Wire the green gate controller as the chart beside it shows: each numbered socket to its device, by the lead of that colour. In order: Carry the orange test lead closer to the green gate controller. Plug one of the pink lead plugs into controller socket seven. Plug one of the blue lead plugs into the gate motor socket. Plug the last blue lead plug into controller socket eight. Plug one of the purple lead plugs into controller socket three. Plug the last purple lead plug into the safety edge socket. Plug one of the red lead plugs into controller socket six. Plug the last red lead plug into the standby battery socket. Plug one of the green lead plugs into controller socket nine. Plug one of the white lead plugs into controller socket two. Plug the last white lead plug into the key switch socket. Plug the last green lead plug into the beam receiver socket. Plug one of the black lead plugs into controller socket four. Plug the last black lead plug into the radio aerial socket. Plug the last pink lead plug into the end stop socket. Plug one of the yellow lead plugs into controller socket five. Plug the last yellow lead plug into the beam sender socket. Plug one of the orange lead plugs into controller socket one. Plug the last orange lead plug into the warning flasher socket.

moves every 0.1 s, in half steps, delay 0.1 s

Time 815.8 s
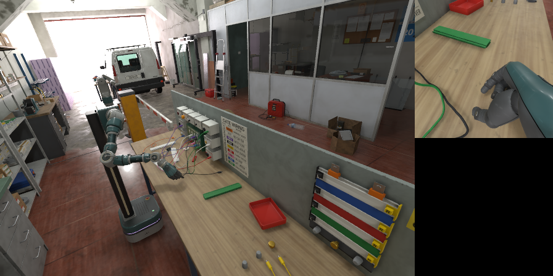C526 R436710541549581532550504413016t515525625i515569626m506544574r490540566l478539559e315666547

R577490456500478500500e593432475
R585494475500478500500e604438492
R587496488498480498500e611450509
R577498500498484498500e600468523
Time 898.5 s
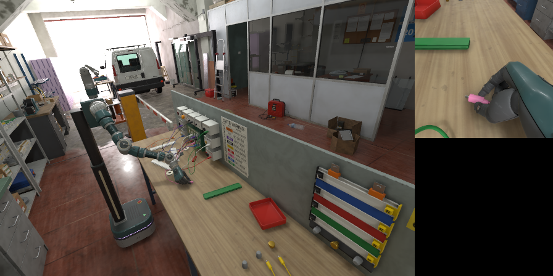C526 R448722537559580505506502400001t515535624i516559626m507543569r490540561l479540555e340653563

Rt500500499i500501500l500500501
Rt500499500i500502500
Rt500498500i500502500
Rt500498500i500503500
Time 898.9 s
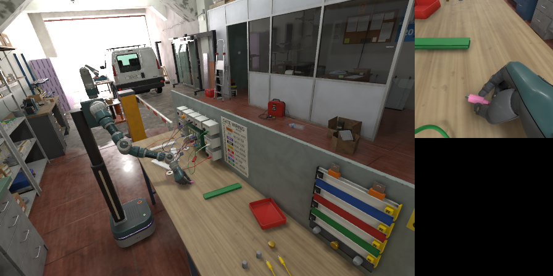C526 R448722538559580505506502400004t515533624i516560626m507544570r490540562l479540556e340653563

Rt500495500i499507500m500500501r500500501l500500501
Rt500494500i499508500m500500502r500500502l500500502
Rt499494500i498508500l500499502
Rt499495500m499500502r500500502l500499502
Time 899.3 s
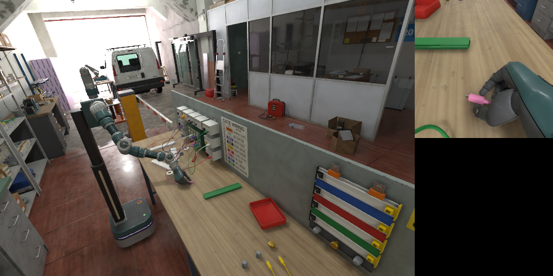C526 R448722538559580505506502400010t516528624i516564625m507544571r490540563l478540557e340653563

Rm499500502r500500502
R494500501496500501500t499500500i499503500m500500503r500500502l500500502
R494500501492500499500t500506499i500498499m500500501l501500501
Rt500511498i501492498m500500498r500501498l501500499
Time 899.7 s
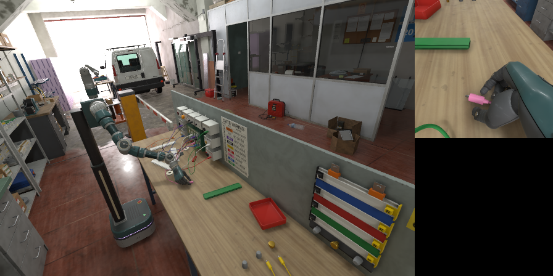C526 R448722538559580504506500400015t515525624i515567625m506543574r490540565l478539559e340653563

Rt500514497i501489498m500500497r500500497l501500497
Rm500500497
Rt500505499i501496499m500500497r500500497l501500497
Rt500503499m500500497r500500497
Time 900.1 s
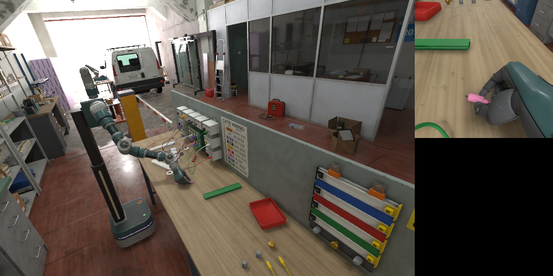C526 R448723538560580502506499400002t516534623i516560624m506543571r490540563l479539557e340654563

Rt499500500i501500500m500500497l500500498
Rt499499500i499501500m500500499
Rt499500500i499500500m500500501r500500501l500500501
R496496501t500499500m500500502
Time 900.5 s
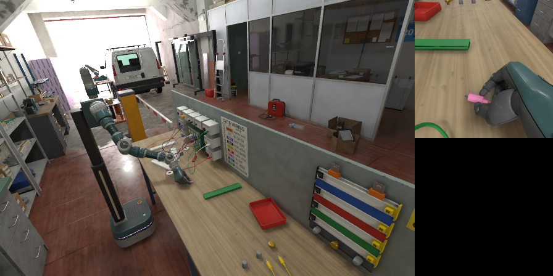C526 R447723537560580502506498400004t516533623i516561624m506544568r491540560l479539554e340654563

R496490501i500501500
R496486501t500499500
R498488500t500499500
R498492502t500497501i500502501m500500502r500500502l500500502
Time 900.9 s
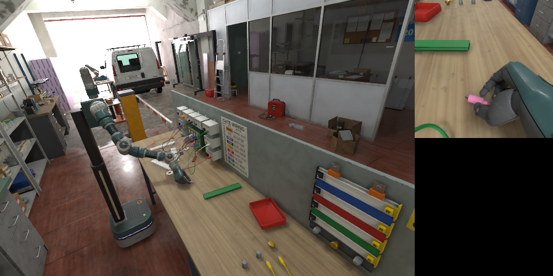C526 R447721537560580502506498400005t516532623i516562624m507543569r491540561l479539556e339653562

Rt499496501i499503501
Rt499496501i499504501m500500502
Rm500500502r499500502l500500502
Rm500500502
Rt500499500i500501500m500500502r500500502
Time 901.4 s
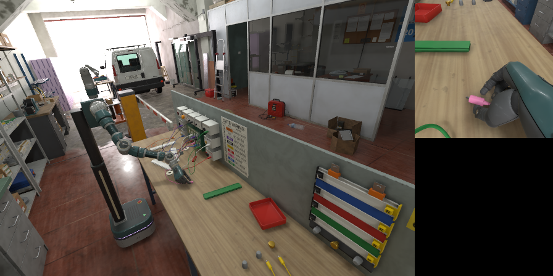C526 R448721538560580502506498400011t515528624i515566625m507543572r490540564l479539558e339653562

hold
R494498501
hold
hold
R496496501
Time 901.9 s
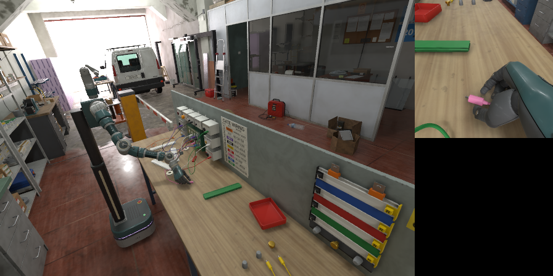C526 R447721538560580502506498400012t515527624i515567625m507543574r490540566l479539559e339653562

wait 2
R498500502500498500500
R499504504502496502500
R499506504
R496506503
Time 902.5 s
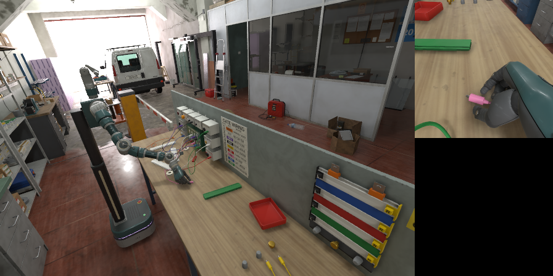C526 R448722538559581504508499400012t515527624i515567625m507543574r490540566l479539559e339653562

R496504503
hold
R498500500
Rt499503499i500496499
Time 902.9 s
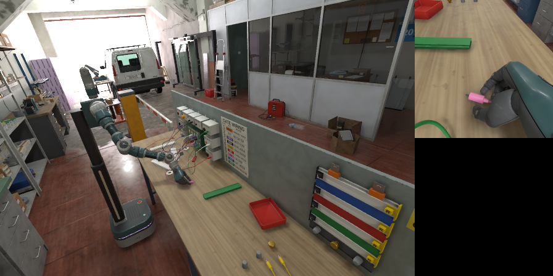C526 R448722538559581504508500400012t516528624i515567625m507543574r490540566l479539559e339653563

Rt500508498i501492498m500500498r500501498l500500498
R496500501t500511498i501490498m500500497r500500497l501500497
Rt500508498i501493498m500500497
Rm500500497r500500497l501501497
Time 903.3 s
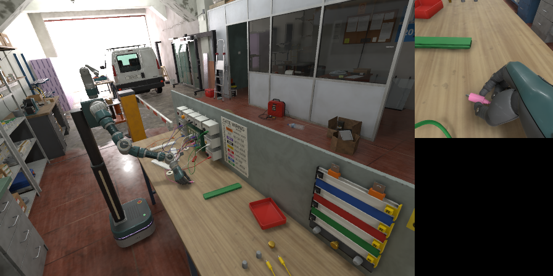C526 R448723538559581504508500400002t516534623i516560624m507543571r491540563l479539557e339653563

Rt499503499m500500497r500500497
Rt499500500i500500501m500500497l500500498
Rt499499501i500501501m500500497r499501498l500501498
Rt499500500i500499500m500501498
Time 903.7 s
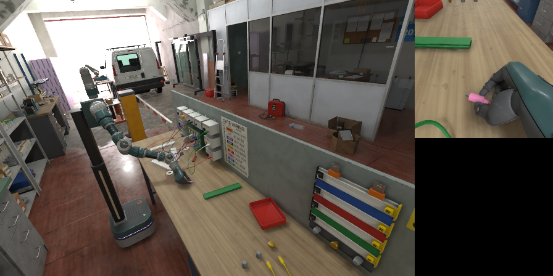C526 R448723538559581504508500400003t516534623i516561624m507543568r491540560l479540554e339653563

Rt499504500i500496499m500501498r500501498l500501499
Rt499504499i500495499m500501498r500501498l500501499
Rt500506499i501495499m500501498r500501498l500501498
Rt500508498i501493498m500500498
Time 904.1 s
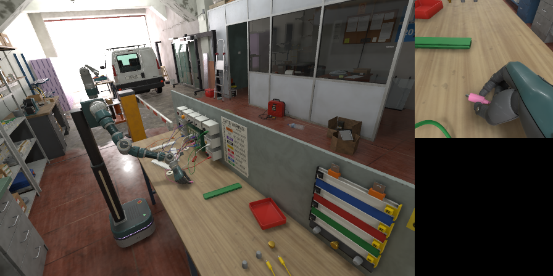C526 R448723538559581504508500400003t516534623i516560624m507545565r490541558l479541552e339653563

Rt500510497i501491497r500501498
Rt500511496i502489496
Rt500513495i502487495
Rt501515495i503485494
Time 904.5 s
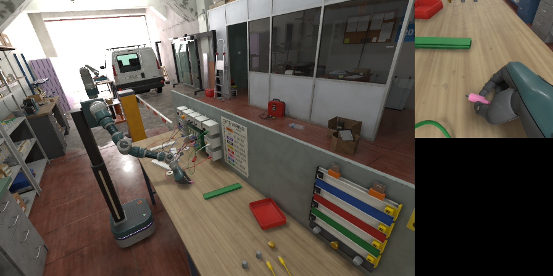C526 R448723538559581504508500400002t516535623i516559624m507545563r490542556l478542551e339653563

Rt500513496i502487495m500501499
Rt500510497i502490497r499501499
R496500501t500512496i501488496
R496502501t500515495i502486495
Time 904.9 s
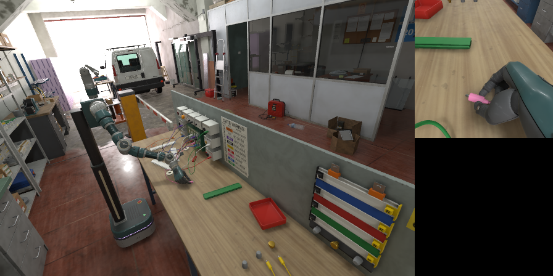C526 R448723538559581504508500400002t516535623i516559624m507545563r490543556l478542551e339653563

R496504501i502485494
Rt501516495i503484494
hold
Rt500516494
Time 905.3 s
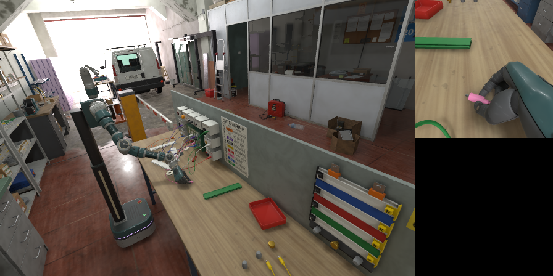C526 R448723538559581504508500400002t517535623i516559624m507545563r490543556l478542551e340653563

R498504500
hold
hold
R498500500t500510497i501489497
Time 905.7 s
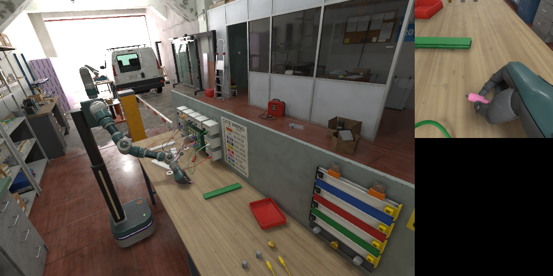C526 R448723538559581504508500400001t517536623i516559624m507545563r490543556l478542551e340653563

R498498500t500502499i500497499
R498494500t500499500i500501500
R496490501t500499500i500502500
R496488501t500499500i500502500
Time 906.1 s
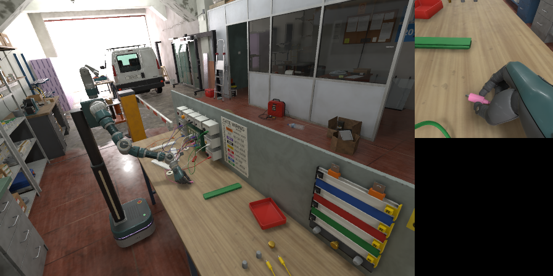C526 R448722538559581504508500400004t516534623i516561625m507545562r489543556l478542551e340653563

Rt500498500i500502500
R496494503t500498500i500502500
Rt500496500i500502500m500499504r500499502l500499501
Rt499496501i499502501m499499506r500498506l500499503
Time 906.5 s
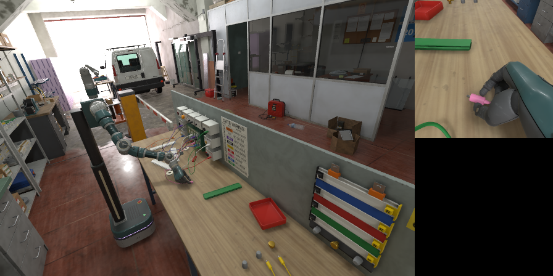C526 R448721538559581504508500400007t516532623i516563625m507545563r490543556l478542551e339653562

Rt499496501i499503501m499500506r500499504l500499504
Rm499501504r501497504l501497504
Rm500500502r501498504l501499505
R496498501502502500500t500501500i500499500m500500502l501499504
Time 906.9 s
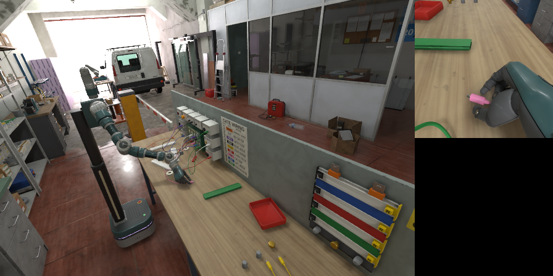C526 R448721538559581504508500400013t516528624i515567626m506545569r490540561l478539556e339653562

R496500501504506499500m500500502r500500502
R494502503504506499500m500500502r500500502
R494504503m500500502l500500501
R496504501m500500502r500501501
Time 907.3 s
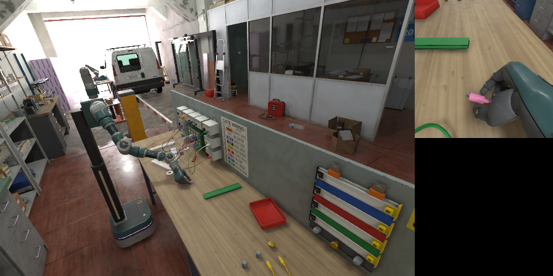C526 R447722538559581504505502400011t516528624i515566626m506545571r491539565l479539559e339653563

Rt499500500r499501501
hold
Rm500499501
Ri499500500
Rt500505500i500495500m500499501
hold
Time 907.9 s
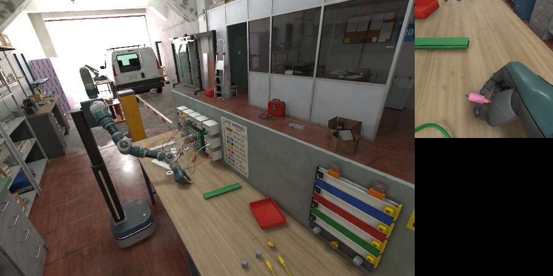C526 R447722538559580504505502400010t515529624i515565626m506544574r490540566l479539560e340654563

Rt500505500i500494500
R496502503502500500500t500504500i501493500
Rt500504500i501493500
Rt500502499i501495498
